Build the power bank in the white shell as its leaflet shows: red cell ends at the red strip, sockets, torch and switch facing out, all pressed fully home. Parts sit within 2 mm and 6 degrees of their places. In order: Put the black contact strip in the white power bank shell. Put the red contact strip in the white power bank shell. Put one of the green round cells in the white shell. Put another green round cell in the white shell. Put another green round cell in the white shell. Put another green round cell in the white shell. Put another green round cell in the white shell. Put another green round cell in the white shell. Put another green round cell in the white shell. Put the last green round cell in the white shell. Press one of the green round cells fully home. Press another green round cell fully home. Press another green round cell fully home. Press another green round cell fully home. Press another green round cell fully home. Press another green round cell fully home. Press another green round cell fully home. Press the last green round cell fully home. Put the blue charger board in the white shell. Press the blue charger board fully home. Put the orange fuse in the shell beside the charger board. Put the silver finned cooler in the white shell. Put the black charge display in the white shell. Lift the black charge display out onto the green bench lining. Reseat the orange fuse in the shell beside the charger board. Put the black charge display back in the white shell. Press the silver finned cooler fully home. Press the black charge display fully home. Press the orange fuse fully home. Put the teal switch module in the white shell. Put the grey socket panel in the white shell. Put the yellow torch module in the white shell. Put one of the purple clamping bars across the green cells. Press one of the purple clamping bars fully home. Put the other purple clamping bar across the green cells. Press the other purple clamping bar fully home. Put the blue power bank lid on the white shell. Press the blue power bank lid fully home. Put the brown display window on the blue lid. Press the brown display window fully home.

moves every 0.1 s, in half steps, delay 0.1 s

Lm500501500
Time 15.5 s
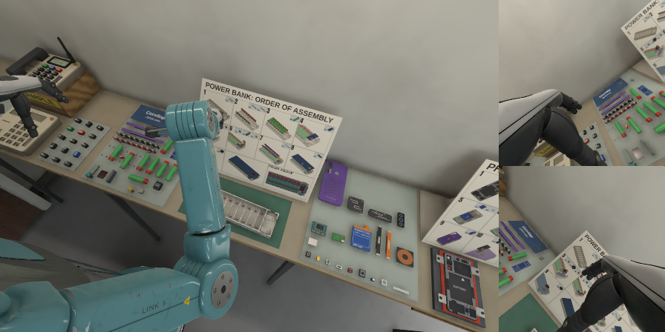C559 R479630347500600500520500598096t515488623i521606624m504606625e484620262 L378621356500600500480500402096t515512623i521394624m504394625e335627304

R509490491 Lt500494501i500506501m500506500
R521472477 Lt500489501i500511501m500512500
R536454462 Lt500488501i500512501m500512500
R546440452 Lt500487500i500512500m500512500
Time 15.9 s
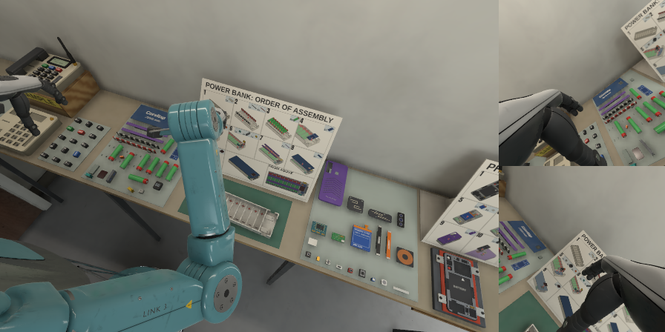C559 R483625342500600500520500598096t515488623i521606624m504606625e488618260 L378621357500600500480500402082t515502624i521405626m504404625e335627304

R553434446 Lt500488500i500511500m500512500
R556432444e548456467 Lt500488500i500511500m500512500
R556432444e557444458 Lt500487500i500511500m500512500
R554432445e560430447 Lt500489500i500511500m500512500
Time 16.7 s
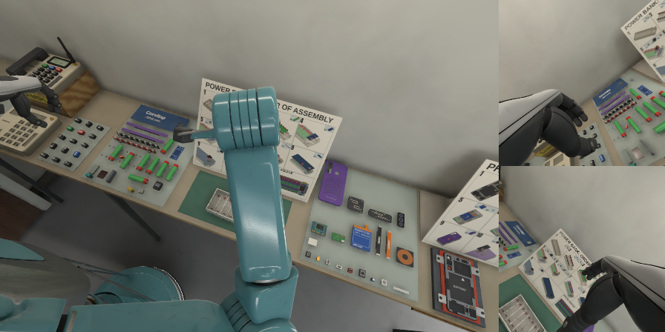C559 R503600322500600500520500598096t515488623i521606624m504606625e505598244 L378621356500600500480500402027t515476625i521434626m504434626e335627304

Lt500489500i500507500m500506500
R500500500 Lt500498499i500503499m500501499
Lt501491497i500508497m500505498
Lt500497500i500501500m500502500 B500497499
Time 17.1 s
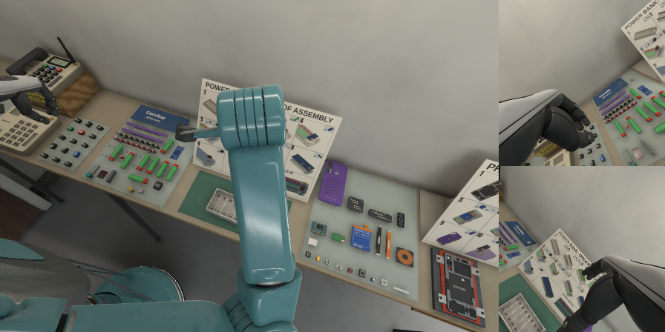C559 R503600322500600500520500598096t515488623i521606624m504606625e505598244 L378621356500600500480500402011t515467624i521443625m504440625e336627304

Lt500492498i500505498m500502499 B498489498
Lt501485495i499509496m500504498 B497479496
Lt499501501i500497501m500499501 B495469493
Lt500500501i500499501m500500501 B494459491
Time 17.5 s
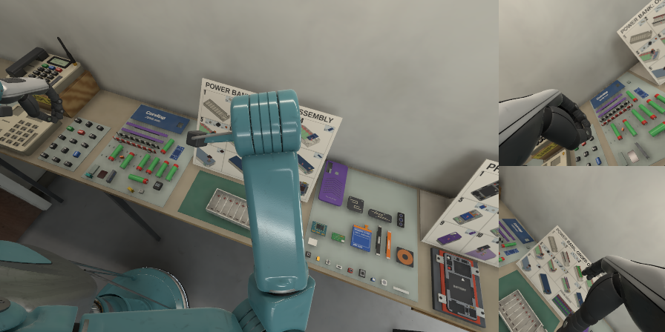C559 R511600318500600500521500598096t515488623i521606624m504606625e513598239 L387621354500600500479500402000t515458622i521447623m504444624e344627302

Lt500504501i500497501m500498501 B493451490
Lt500504501i500497501m500499500 B492445488
B490440487
B490437487
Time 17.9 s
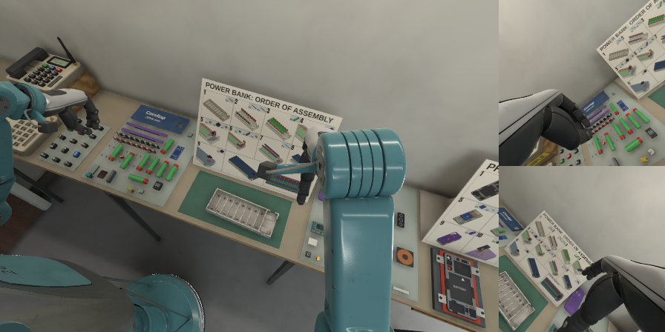C559 R541600302500600500525500597096t515488623i521606624m504606625e536598226 L418621343500600500475500403007t515464624i521442625m504442625e369627294

B490436486
B490436486
B490437487
B491441487
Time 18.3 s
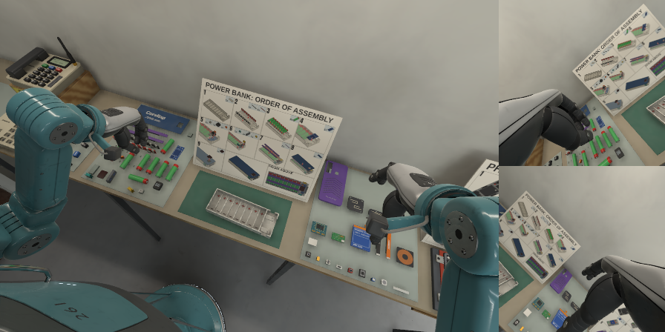C559 R566600287500600500529500596096t515488623i521606624m504606625e562598209 L446621332500600500471500404008t515465624i521442625m504442625e398627284

B491446488
B492453490
B494461492
B496470493
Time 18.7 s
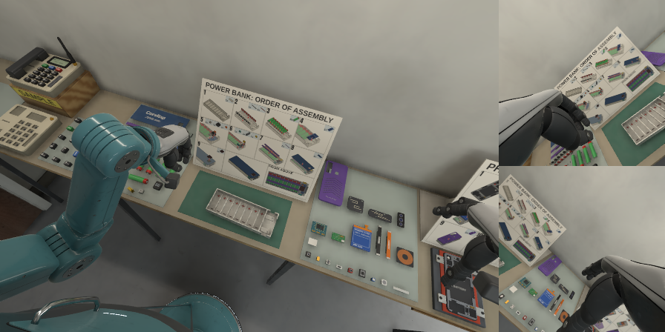C559 R588600273500600500532500595096t515488623i521606624m504606625e581598195 L469621322500600500468500405008t515465624i521442625m504442625e420627276

B497479495
B499490498
hold
hold
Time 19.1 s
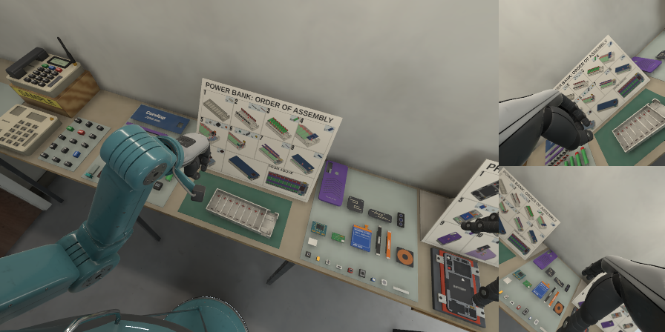C559 R594600269500600500533500594096t515488623i521606624m504606625e586598191 L475621319500600500467500406008t515465624i521442625m504442625e425627273

hold
hold
hold
hold
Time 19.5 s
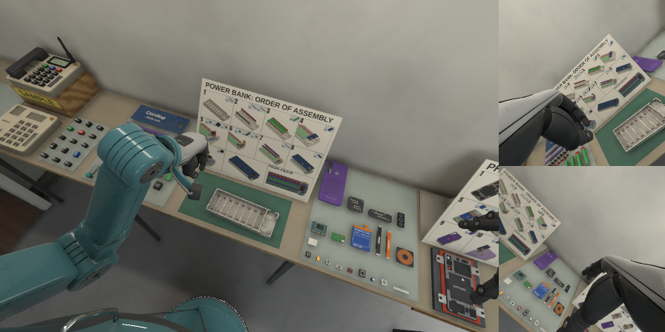C559 R594600269500600500533500594096t515488623i521606624m504606625e585598192 L475621320500600500467500406008t515465624i521442625m504442625e425627274

hold
hold
L505500504501504502500
L515504515505512504500e489494517
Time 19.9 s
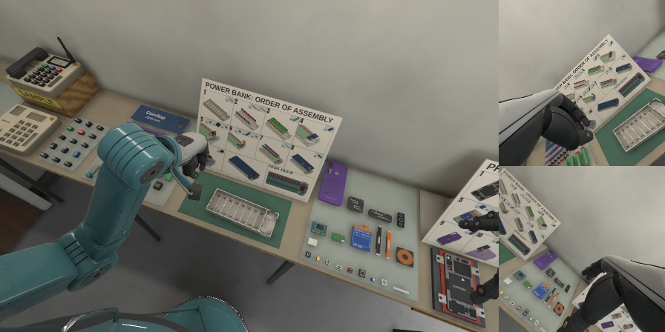C559 R594600269500600500533500594096t515488623i521606624m504606625e586598192 L475621320500600500466500406008t515465624i521442625m504442625e425627274

L525510529508522507500e478486535
L530516543510532510500e468478550
L533524555509540513500e458468560
L526532568508542514500e447456570
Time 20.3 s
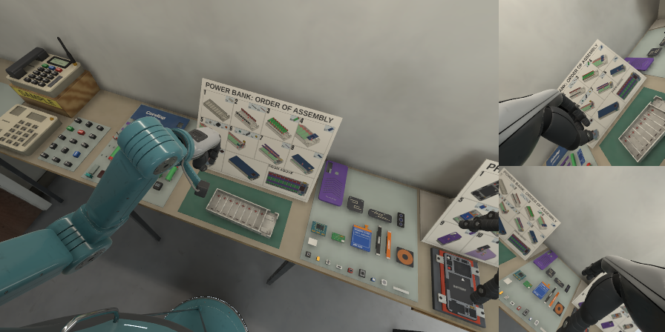C559 R593600269500600500533500594096t515488623i521606624m504606625e586598192 L481625329492599508446502416008t515465624i521442625m504442625e419622284

L509540582502538512500e437444573
L486542599498532508500e429432573
L456536615494522501500e419420569
L417522632490506494500e412414560
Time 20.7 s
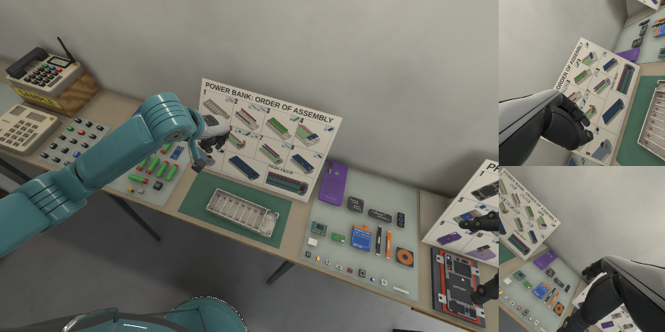C559 R594600269500600500533500594096t515488623i521606624m504606625e586598192 L478633349487599509428497430008t515465624i521442625m504442625e405608299

L366506642489486492500e404414546
L319490640490472494500e401420527
L295476626494464494500e403428510
L298464602497460490500e410436499
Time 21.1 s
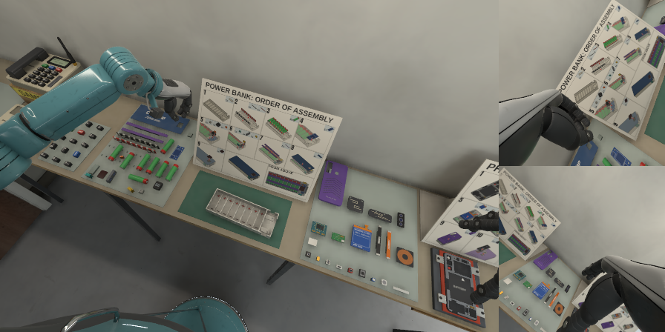C559 R593600270500600500533500594096t515488623i521606624m504606625e585598192 L444632378490600500441494420008t515465624i521442625m504442625e385591306

L315456579499462489500e423444492
L340456558501468490500e436452487
L374464540504474491500e452466488
L413474525503482494500e469478490
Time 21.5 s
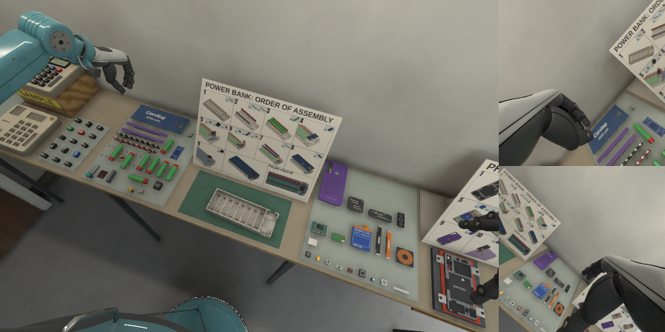C559 R593600270500600500533500594096t515488623i521606624m504606625e586598192 L409623391498600499462499408008t515465624i521442625m504442625e371581303

L456486511503490496500
hold
hold
L500500500
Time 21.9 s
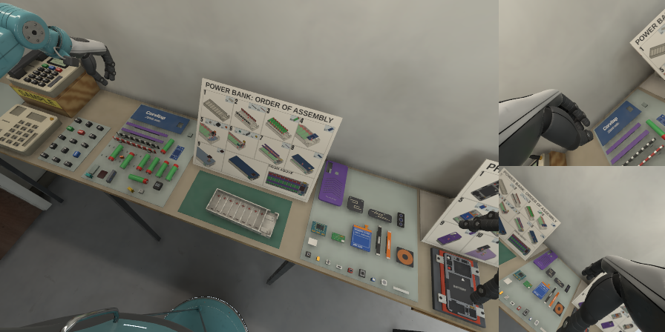C559 R594600270500600500533500594096t515488623i521606624m504606625e586598192 L404621392500600500466500406008t515465624i521442625m504442625e369579303

hold
R500502500 L500502500
R500508500e501504497 L501508502e503514501
R500518500e503512496 L501520502e505530502
R500530500e504524495 L502532499e504542503
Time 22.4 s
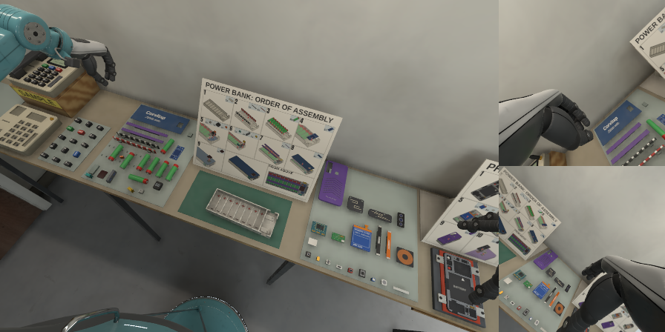C559 R593602269500600500533500594096t515488623i521606624m504606625e586599191 L403623392500600500466500406008t515465624i521442625m504442625e370582303

R501538502e503534496 L502540499e501550502
R501548502e502540495 L500548500e504554503
R500550500e500542496 L500550500e504554503
R500544500e501540497 L500544500e502550504
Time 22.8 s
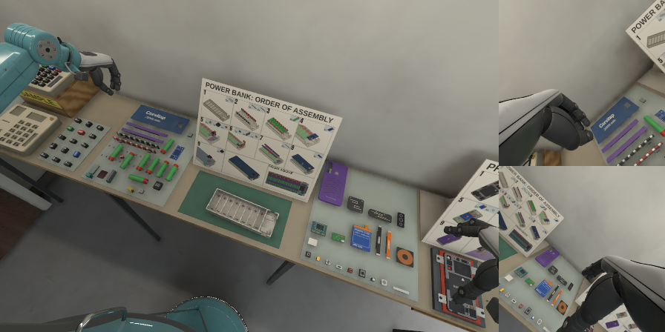C559 R594612270500600500533500594096t515488623i521606624m504606625e586608190 L404633392500600500466500406008t515465624i521442625m504442625e370594303

R500540500e503538501 L500540500e500546504
R500540500e503538501 L500540500498500501500e500546504
R500542500e503542501 L500544500e500548504
R500544500e503542501 L500544500e499550503
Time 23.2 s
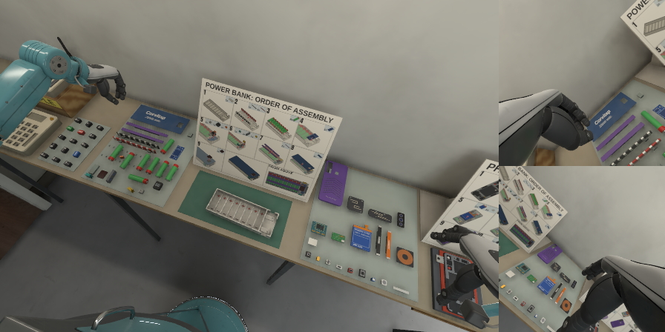C559 R594621270500600500533500594096t515488623i521606624m504606625e586616190 L404642392500600499466499406008t515465624i521442625m504442625e370604304

R500544500498500501500e501542502 L500544500e496552502
R500542500e502542504 L500542500e496550502
R501542502e502544504 L500542500e496548502
R500540500e501542502 L501540502e497548504
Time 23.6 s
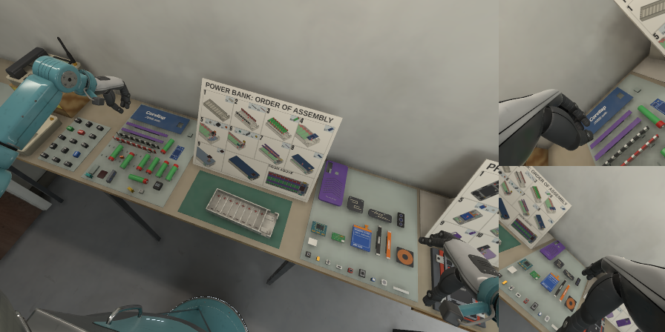C559 R594630270500600499533501594096t515488623i521606624m504606625e586626190 L404652392500600499466499406008t515465624i521442625m504442625e369615304

R500540500e501542502 L500542500e497548504
R500538500e501542502 L500538500e495546503
R500542500e501544502 L500542500e495548503
R500542500e501546502 L498542501e495550503
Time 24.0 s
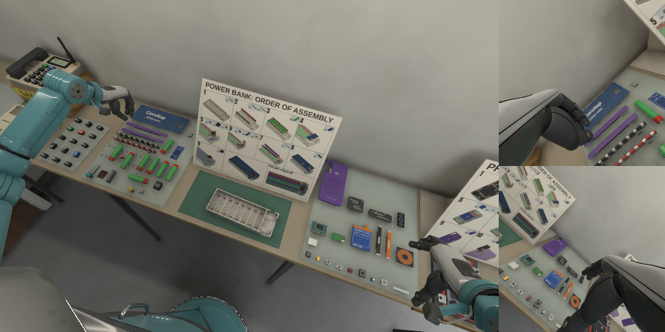C559 R594640270500600499533501594096t515488623i521606624m504606625e587635191 L404662392499600499466499406008t515465624i521442625m504442625e368625305

R500544500e500546504 L500542500e495550503
R500542500e499548503 L500542500e496550502
R500540500e500544504 L500540500e497548504
R500538500e502542504 L500538500e496548502
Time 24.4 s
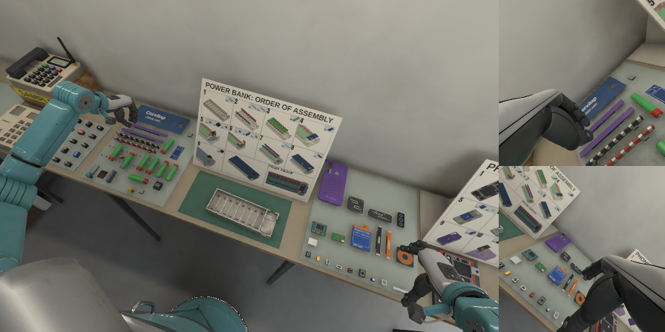C559 R594649270500600499533501594096t515488623i521606624m504606625e587645191 L404670392500600499466499406008t515465624i521442625m504442625e367636305

R500536500e502542504 L500534500e495548503
R499528498e506538506 L500528500e496546505
R499518498e505528504 L500516500502500499500e497534504
R500508500502500499500e501512502 Le498518501
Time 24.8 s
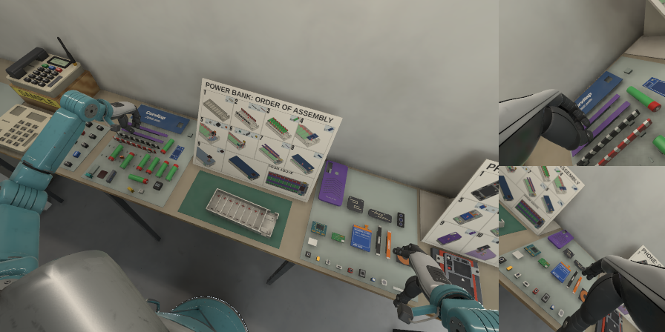C559 R593654270500600499533501594096t515488623i521606624m504606625e588653193 L404675392500600500466500406008t515465624i521442625m504442625e367645306

hold
L499502498
R500502500
hold
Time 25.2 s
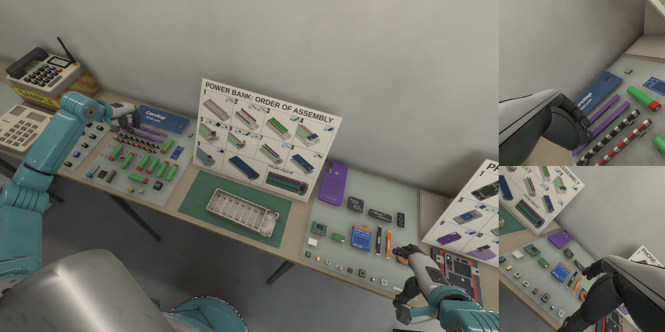C559 R593654270500600500533500594096t515488623i521606624m504606625e587653192 L403675392500600500466500406008t515465624i521442625m504442625e366645306

hold
L503510489
L505522477500498500500
R500500500 L504532477
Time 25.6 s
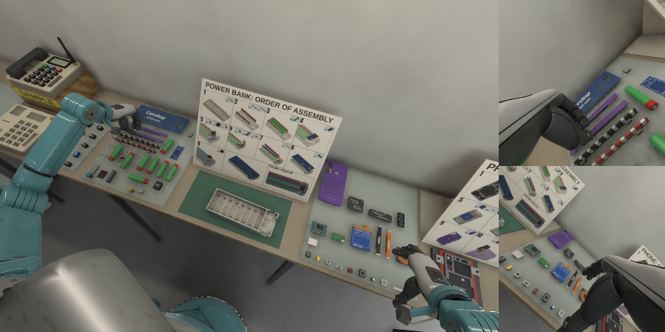C559 R593654270500600500533500594096t515488623i521606624m504606625e587653192 L404677390500600500466500406008t515465624i521442625m504442625e365646304

L501538486
L500536496
L500528500
L500516500
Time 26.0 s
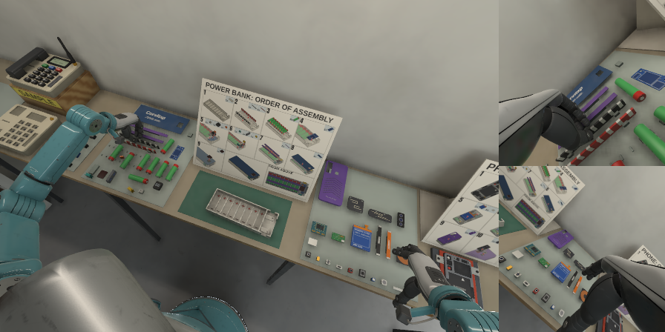C559 R593654270500600500533500594096t515488623i521606624m504606625e587653192 L404684388500600500467500406008t515465624i521442625m504442625e364649302

hold
hold
Lt500496500i500505500m500503500
Lm500504500
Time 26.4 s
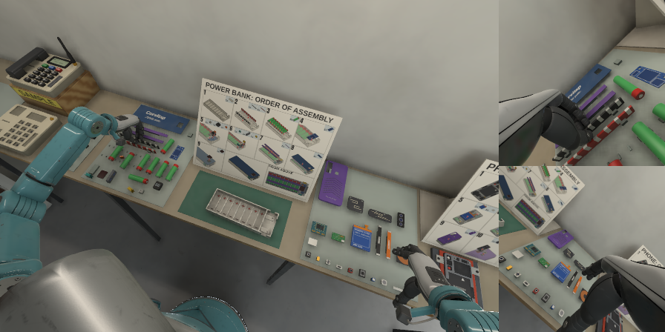C559 R593654270500600500533500594096t515488623i521606624m504606625e587653192 L404685388500600500467500406007t515464624i521443626m504442625e364649302

Lt500495501i500506500
Lt500501500i500505499m500504500
Li500501500m500504501
Lt501494498i500503499m500499500
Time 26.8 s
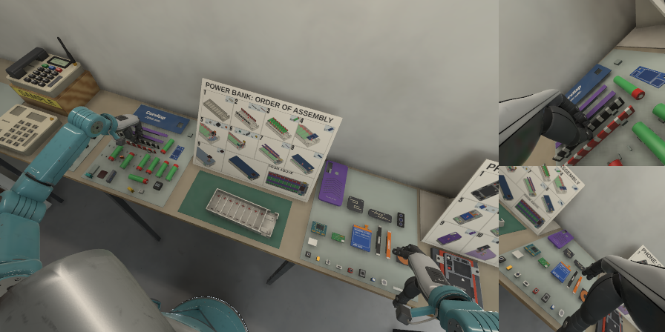C559 R593654269500600500533500594096t515488623i521606624m504606625e587653192 L404685388500600500467500406002t515464625i521447626m504447625e364649302

Lt501485496i500506498m500500499
Lt502478493i499511495m500503497
Lt502478492i498514494m500506497
L500494500
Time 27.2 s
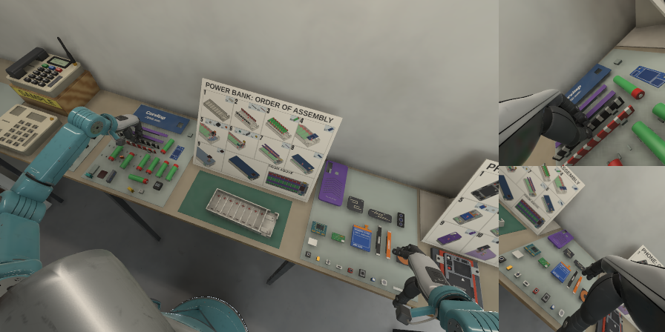C559 R593654269500600500533500594096t515488623i521606624m504606625e587653192 L404685388500600500467500406000t515460624i521447626m504446625e364649302

L501476502t502480492
L505460497i500515494m501506497
L516460487
L529468475
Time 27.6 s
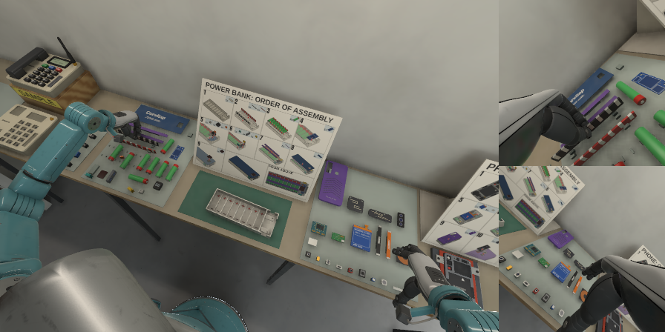C559 R593654269500600500533500594096t515488623i521606624m504606625e587653192 L406677386500600501467500406000t514459624i518447626m504446625e363647303

L549476460497500499500
L566480446497502499500
L581482435
L585482431499502498500
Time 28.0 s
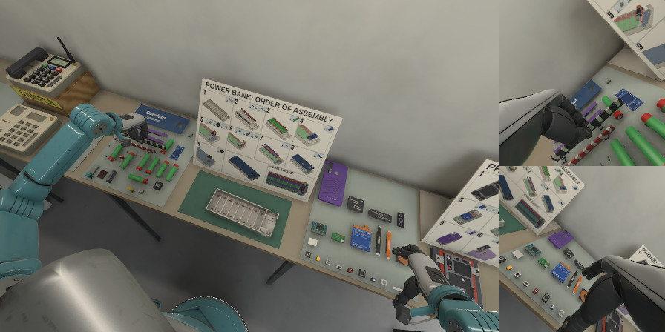C559 R593654270500600500533500594096t515488623i521606624m504606625e587653192 L419673376500600500466500406000t514459624i518447626m504446625e364648302

L586482428
L586484428499502498500
L589488429
L589492429497502499500
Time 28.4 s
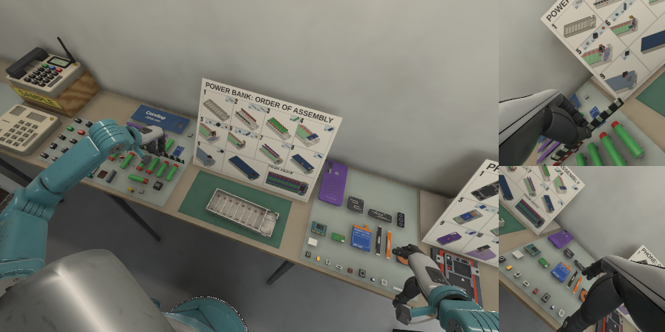C559 R593654269500600500533500594096t515488623i521606624m504606625e587653192 L438670361501600500465500406000t514459624i518447626m504446625e370652305

L588496427497502499500
L586498428499502498500
L586502428499502498500
L588506427497504499500
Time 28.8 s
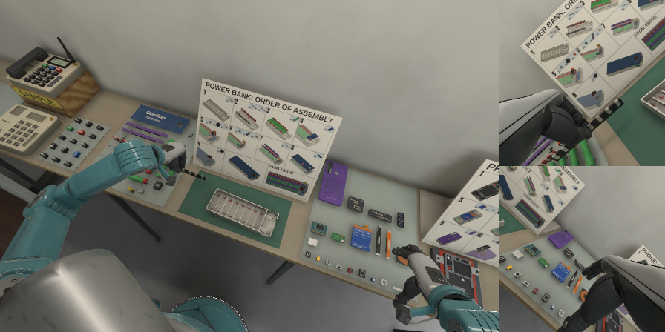C559 R593654270500600500533500594096t515488623i521606624m504606625e587653192 L459670343502600499464500407000t514459624i518447626m504446625e384657309

L588510427
L587514430499502498500e582518508
L587516430499502498500e583516502
L586518428e587518496
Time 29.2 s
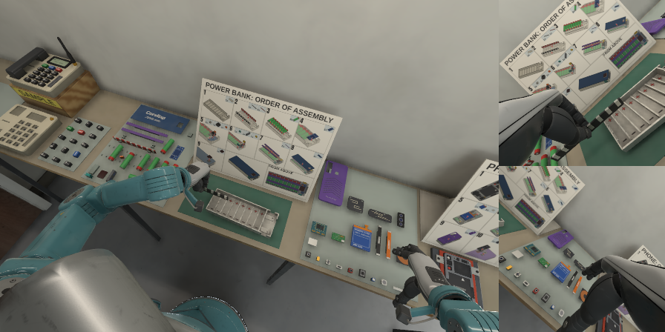C559 R593654270500600500533500594096t515488623i521606624m504606625e587653192 L475672330503600498462499407000t514459624i518447626m504446625e402661311

L584520429499502498500e588518490
L576520435499502498500e579516486
L562516450499502498500e560506490
L541510466e538494498
